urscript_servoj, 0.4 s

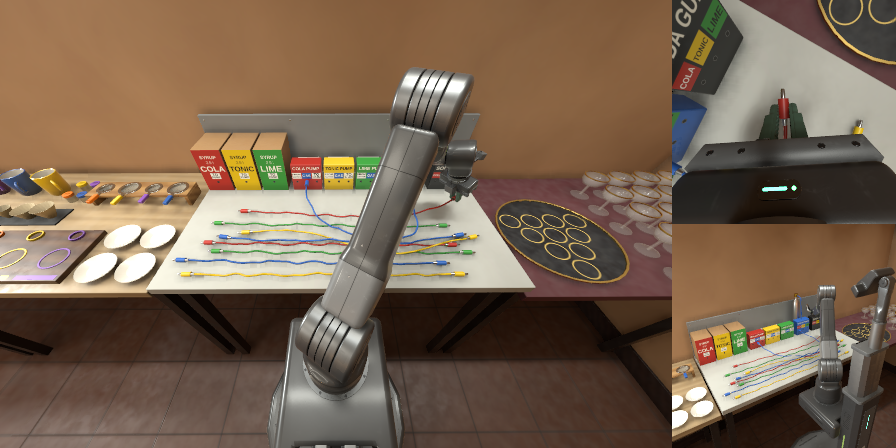R joints 33 46 72 -15 40 32, 563 -447 73, 24 -35 -90, -83 -56 0, 14. Torso joints 397. Base. Head 0 46. Camera -88 -2 600, 70 0 -72, 0 -100 0
servoj([0.5772, 0.7988, 1.2575, -0.2594, 0.6894, 0.5613])
rq_move(223)
set_torso([0.397])
set_base([0.000, 0.000, 0.0000])
set_head([-0.0025, 0.7993])

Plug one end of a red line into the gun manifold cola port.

servoj([0.5831, 0.8130, 1.1884, -0.0550, 0.7009, 0.1190])
rq_move(255)
set_base([0.000, 0.000, 0.0001])
